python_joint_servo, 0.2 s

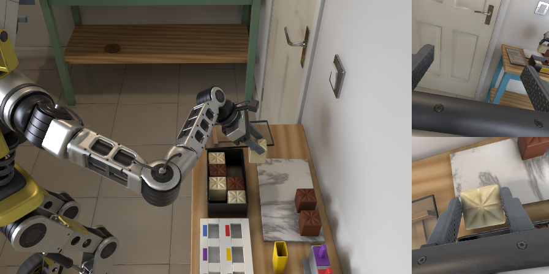R joints 50 72 -47 100 -140 83 72, 506 -506 951, 45 -49 -75, -74 -67 0, 49. L joints -4 36 63 131 -67 83 -25, 321 337 1141, 74 -67 -7, -67 -74 -1, 110. Torso joints 382. Base. Camera -260 -1007 1811, 54 50 -68, 68 -73 0
right.servo_j([0.876, 1.248, -0.820, 1.750, -2.449, 1.444, 1.256])
right.gripper.move(0.049)
left.servo_j([-0.069, 0.620, 1.093, 2.279, -1.171, 1.444, -0.432])
left.gripper.move(0.110)
torso.move(0.382)
base.move(0.000, 0.000, 0.000)

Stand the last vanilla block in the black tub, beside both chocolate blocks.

right.servo_j([0.793, 1.360, -0.816, 1.950, -2.417, 1.455, 1.378])
right.gripper.move(0.046)
